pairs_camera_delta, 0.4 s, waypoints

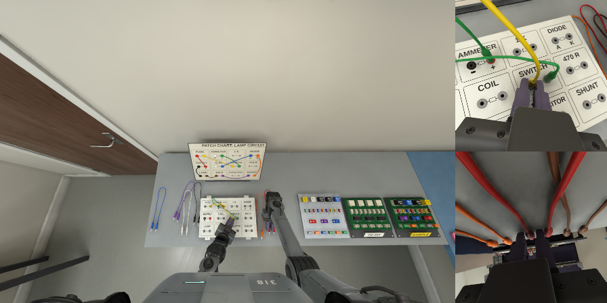R 247 452 895, 0 94 33, 100 0 0, 17. L 20 395 867, 33 -28 90, 87 46 -18, 10. Base. Head 0 69. Camera 1016, 0 -36 -93

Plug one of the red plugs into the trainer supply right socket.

R: position x=+0 y=+1 z=+0 grip=-17 | L: position x=-2 y=+3 z=+2 rotation rx=-1.4 ry=-0.8 rz=+0.4 grip=+15 | base forward=+0 left=+0 turn_left=+0.0
